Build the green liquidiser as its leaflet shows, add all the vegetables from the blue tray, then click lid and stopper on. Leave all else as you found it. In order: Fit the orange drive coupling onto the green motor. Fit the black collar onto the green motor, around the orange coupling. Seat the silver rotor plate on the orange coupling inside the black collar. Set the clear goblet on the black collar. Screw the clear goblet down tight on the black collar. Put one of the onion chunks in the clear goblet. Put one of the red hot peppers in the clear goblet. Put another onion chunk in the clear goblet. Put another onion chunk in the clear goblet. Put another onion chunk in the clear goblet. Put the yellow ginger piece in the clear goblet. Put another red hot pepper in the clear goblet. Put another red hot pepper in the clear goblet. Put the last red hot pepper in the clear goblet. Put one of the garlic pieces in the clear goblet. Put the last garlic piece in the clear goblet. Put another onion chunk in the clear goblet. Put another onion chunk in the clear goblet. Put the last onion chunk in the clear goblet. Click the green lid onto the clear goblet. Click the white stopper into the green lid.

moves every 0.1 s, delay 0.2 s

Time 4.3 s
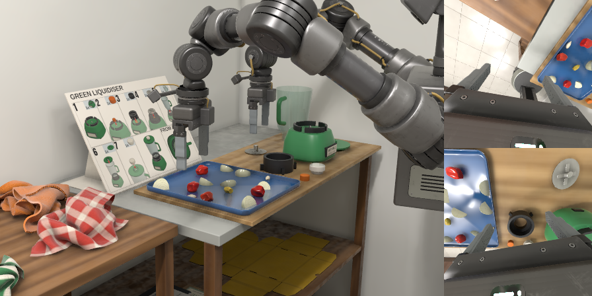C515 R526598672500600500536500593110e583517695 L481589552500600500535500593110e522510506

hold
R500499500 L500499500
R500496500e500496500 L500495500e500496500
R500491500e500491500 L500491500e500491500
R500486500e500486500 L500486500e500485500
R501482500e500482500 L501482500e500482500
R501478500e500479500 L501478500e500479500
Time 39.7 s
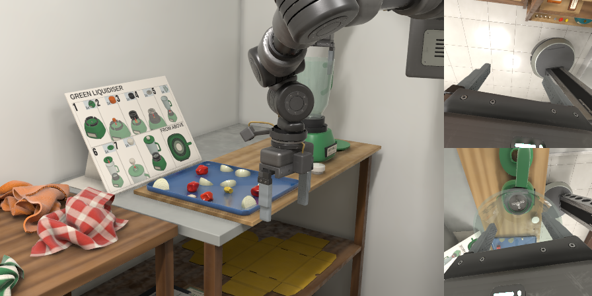C515 R569560698500600500590500457095e616465727 L527600509499600500568501573110e528500457

hold
hold
R500501500500510500500
R500501500500523500500
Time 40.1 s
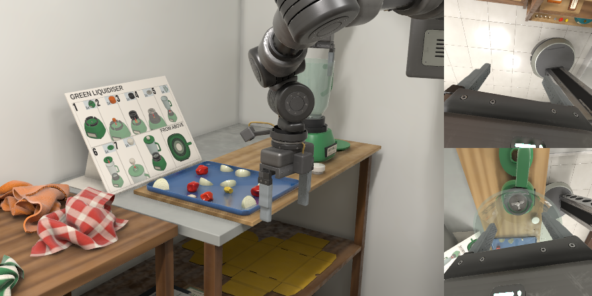C515 R569560698500600500590500457095e616465727 L527600509499600500568501573110e528500457

R500501500500537500500
R500501500500548500500
R500501500500553501500
R500501500500554501500e501503501
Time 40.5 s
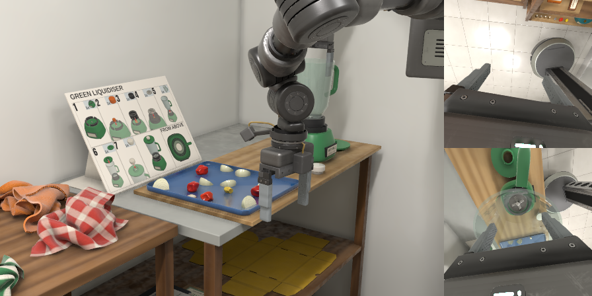C515 R569560698500600500575500434095e616466727 L527600509499600500568501573110e528500457

R500501500500555500500
R500502500500555500500
R500501500500554500500e500503501
R500501500500554500500
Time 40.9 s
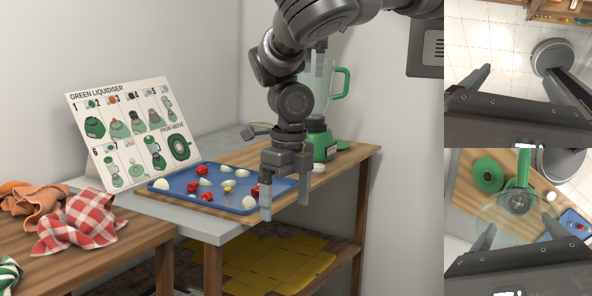C515 R569560698500600500509500400095e616467728 L527600509499600500568501573110e528500457

R500501499500554500500e499501500
R500501499500554500500
R500501499500554500500
R500501499500554500500e500503501
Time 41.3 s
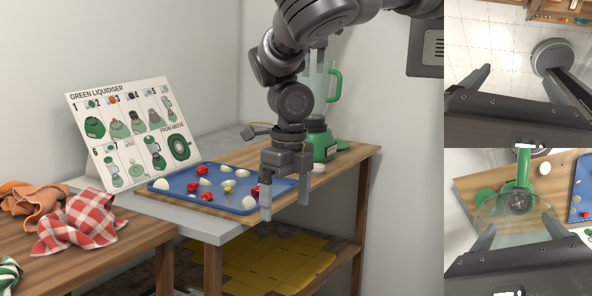C515 R569560699500600500438500422095e616468728 L527600509499600500568501573110e527500457

R500501499500553500500
R500501499500554500500e499501500
R500501500499554500500
R500502500499554500500
